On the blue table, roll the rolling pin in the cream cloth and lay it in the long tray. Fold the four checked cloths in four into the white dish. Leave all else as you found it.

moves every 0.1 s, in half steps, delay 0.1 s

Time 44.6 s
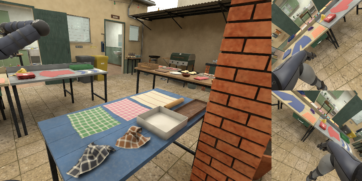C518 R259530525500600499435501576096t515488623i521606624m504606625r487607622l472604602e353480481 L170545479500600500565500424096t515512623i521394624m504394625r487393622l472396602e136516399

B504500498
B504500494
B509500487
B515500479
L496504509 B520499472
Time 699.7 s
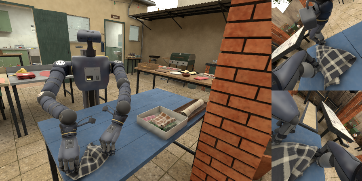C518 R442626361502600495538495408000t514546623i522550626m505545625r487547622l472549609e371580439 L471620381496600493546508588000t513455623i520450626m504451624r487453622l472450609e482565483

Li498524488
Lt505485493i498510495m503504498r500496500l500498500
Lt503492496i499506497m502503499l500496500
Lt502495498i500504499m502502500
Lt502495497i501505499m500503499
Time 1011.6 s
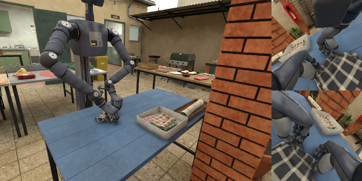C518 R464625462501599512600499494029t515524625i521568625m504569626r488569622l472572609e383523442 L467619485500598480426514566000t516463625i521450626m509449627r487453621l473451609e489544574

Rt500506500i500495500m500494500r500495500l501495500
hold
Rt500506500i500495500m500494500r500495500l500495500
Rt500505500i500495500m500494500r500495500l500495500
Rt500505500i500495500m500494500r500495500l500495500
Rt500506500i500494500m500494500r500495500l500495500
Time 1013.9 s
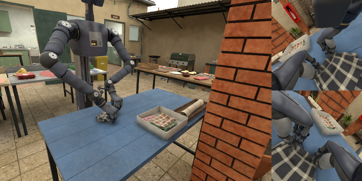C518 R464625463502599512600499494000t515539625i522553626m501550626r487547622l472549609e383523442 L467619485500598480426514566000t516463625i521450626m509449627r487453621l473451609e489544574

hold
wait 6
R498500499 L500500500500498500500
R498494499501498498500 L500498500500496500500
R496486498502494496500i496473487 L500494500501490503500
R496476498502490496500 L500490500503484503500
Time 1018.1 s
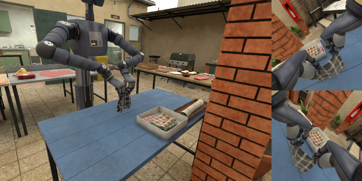C518 R480583478510599513596493474000t514541625i522551626m502550627r487547622l472549609e389512437 L492583499494599484429507570000t516464625i521450626m509449627r487453621l473451609e514523597

R548496531500514500500 L559496525500514500500e523462544
R548498531500514500500 L557498524500514500500
R546498530498514499500e554516527 L558496522500514500500
R546496530498514499500e553514529 L556496522500514500500
R547496528501514498500e552514531 L555498523500514500500
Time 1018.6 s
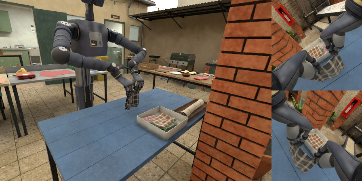C518 R495582487512599511592493460000t514541625i522551626m502551627r487547622l472549609e404517444 L509582506492599485440507580000t516463625i521450626m509449627r487453621l473451609e519513608

R546498530501514498500 L556500522500514500500
R545498528500514500500 L554498521500514500500
R537500525500512500500 L546498520500512500500
R531500520500508500500 L536498513500508500500
R521498513498506499500 L525500508500504500500
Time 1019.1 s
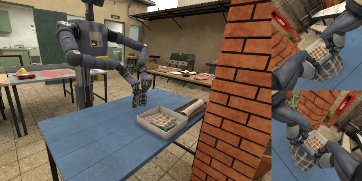C518 R506582494513599510587493451000t514541625i522551626m502551627r487547622l472549609e416521453 L522582511490599486450507586000t516463625i521450626m509449627r487453621l473451609e521506613

R510498507 L513500505500504500500
R504500502
L500498500
hold
hold
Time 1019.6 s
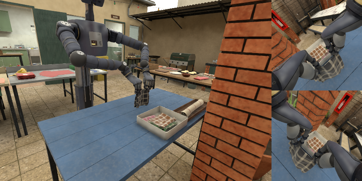C518 R508582495514599509586493449000t514541625i522551626m502551627r487547622l472549609e418521454 L525582512490599487452507587000t516463625i521450626m509449627r487453621l473451609e521504614

hold
hold
hold
hold
hold
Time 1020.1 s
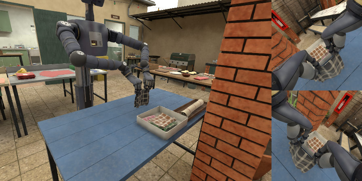C518 R508582495514599509586493449000t514541625i522551626m502551627r487547622l472549609e418521454 L525582512490599487452507587000t516463625i521450626m509449627r487453621l473451609e521504614

hold
hold
hold
hold
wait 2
Re503500497 Le502500501
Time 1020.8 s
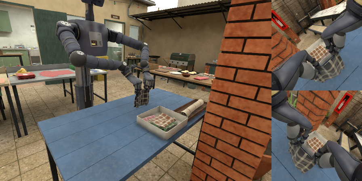C518 R508582495514599509586493449000t514541625i522551626m502551627r487547622l472549609e418521454 L525582512490599487452507587000t516463625i521450626m509449627r487453621l473451609e521504614

hold
R500498500e502508496 Le503504503
Re502510494 Le503508503
R499498502502500501500e502512494 L500498500e502510505
Re502512494 Le502508505
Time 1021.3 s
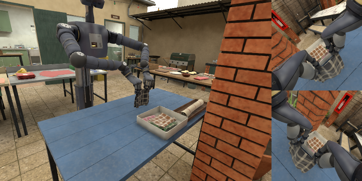C518 R508582495514599509586493449000t514541625i522551626m502551627r487547622l472549609e418523453 L525582512490599487452507587000t516463625i521450626m509449627r487453621l473451609e522506614

Re502514494 Le503510503
Re503516493 Le504512506
Re503516493 Le504514506
Re503518493 Le504514506
Re503518493 Le504516506
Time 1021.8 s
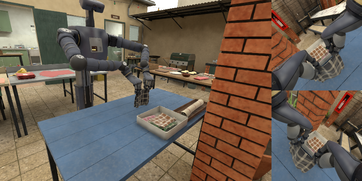C518 R508582495514599510586493449000t514541625i522551626m502551627r487547622l472549609e419528451 L525582511490599486452507587000t516463625i521450626m509449627r487453621l473451609e523510616

Re505520493 Le501518507
Re505520493 Le501518507
Re505520493 Le502518505
Re505520493 L500498500e502520505
Re505522493 Le501520507
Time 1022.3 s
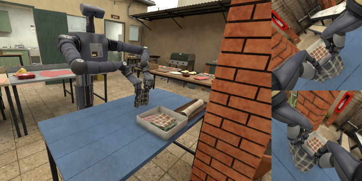C518 R508582495513599510586493449000t514541625i522551626m502551627r487547622l472549609e420533449 L525582512490599487452507587000t516463625i521450626m509449627r487453621l473451609e524515617

Re504522495 Le501522507
Re504520495 Le500520504
Re506518496 Le500520504
R498500499e506520496 Le500520504
Re506522496 Le500522504
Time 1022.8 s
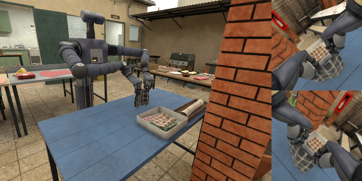C518 R508582495514599510586493449000t514541625i522551626m502551627r487547622l472549609e421539448 L525582512490599487452507587000t516463625i521450626m509449627r487453621l473451609e524521619

Re506522496 Le500524504
Re507520499 Le500526504
Re507520499 Le499524502
Re507520499 Le499522502
Re507520499 Le499524502
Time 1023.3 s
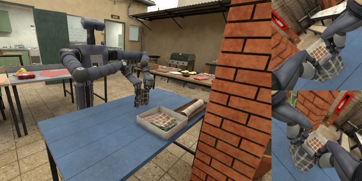C518 R508582495513599510586493449000t514541625i522551626m502551627r487547622l472549609e423545447 L525582512490599487452507587000t516463625i521450626m509449627r487453621l473451609e524528620

R500500500e507520499 Le499526502
Re506520500 L500500500e499526502
Re506518500 Le499524502
Re506518500 Le500522500
Re506516500 Le500520500
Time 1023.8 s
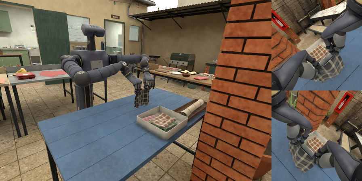C518 R508582495513599510586493449000t514541625i522551626m502551627r487547622l472549609e424551446 L525582512490599487452507587000t516463625i521450626m509449627r487453621l473451609e524535620

R500500500e504512502 Le498518499
Re504512502 Le500516500
Re504510502 Le500512500
Re504510502 Le500512500
R500502500e502508501 L500502500e500510500
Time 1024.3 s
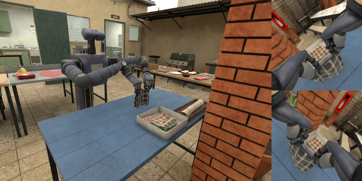C518 R508582495513599510586493449000t514541625i522551626m502551627r487547622l472549609e425554447 L525582512490599487452507587000t516463625i521450626m509449627r487453621l473451609e523539620

Re502506501 Le500508500
Re502504501 Le500506500
hold
hold
hold
hold
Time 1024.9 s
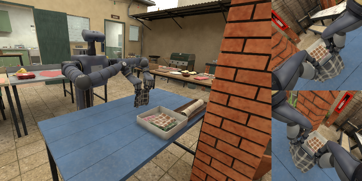C518 R508582495513599510586493449000t514541625i522551626m502551627r487547622l472549609e425554447 L525582512490599487452507587000t516463625i521450626m509449627r487453621l473451609e523540620

hold
R501500498 L502500496
R502500494 L503500493
R507502488498502499500 L507502488
R512502481 L511504483
R516504477 L516504477498500499500
R519504471 L521504472
